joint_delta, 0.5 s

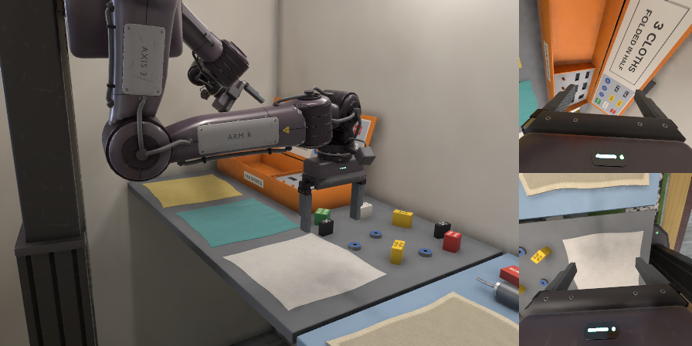R joints -11 -3 -2 109 -24 -98 -76, 387 -169 943, 0 0 -100, -98 -19 0, 110. L joints 45 -8 81 95 67 -95 143, 459 501 1035, 76 -10 -64, 62 38 68, 110. Torso joints 912. Base. Camera -25 -894 1278, 33 90 -29, 94 -34 1

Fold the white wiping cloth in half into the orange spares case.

R500501500498500501500500 L421509437465534402489500 B500500500
